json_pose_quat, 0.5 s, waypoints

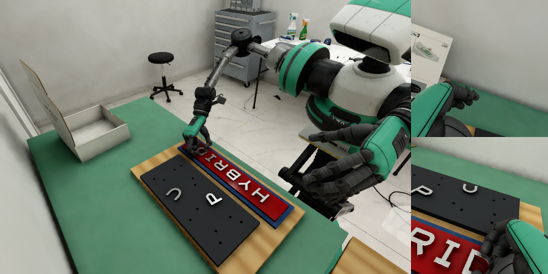R 453 -281 34, -3 43 -90, 99 11 2, 14, tips 19 27 104, 18 67 106, 6 44 74, -10 40 66, -21 39 59. L 468 94 306, 40 -71 -58, -86 -51 3, 96, tips 15 12 123, 21 -106 124, 4 -106 125, -13 -107 122, -28 -104 102. Camera 786 207 573, -46 -64 -62, -81 59 -1
{"right": {"position": [0.453, -0.281, 0.034], "rotation": [0.158, -0.648, -0.729, -0.156], "gripper": 0.014, "thumb": [0.019, 0.027, 0.104], "index": [0.018, 0.067, 0.106], "middle": [0.006, 0.044, 0.074], "ring": [-0.010, 0.040, 0.066], "little": [-0.021, 0.039, 0.059]}, "left": {"position": [0.468, 0.094, 0.306], "rotation": [0.241, 0.775, -0.433, 0.393], "gripper": 0.096, "thumb": [0.015, 0.012, 0.123], "index": [0.021, -0.106, 0.124], "middle": [0.004, -0.106, 0.125], "ring": [-0.013, -0.107, 0.122], "little": [-0.028, -0.104, 0.102]}}

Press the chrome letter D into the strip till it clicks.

{"right": {"position": [0.450, -0.285, 0.054], "rotation": [0.169, -0.650, -0.727, -0.146], "gripper": 0.051, "thumb": [0.014, -0.001, 0.124], "index": [0.015, 0.093, 0.125], "ring": [-0.009, 0.040, 0.066]}, "left": {"position": [0.471, 0.093, 0.305], "rotation": [0.241, 0.775, -0.433, 0.392]}}
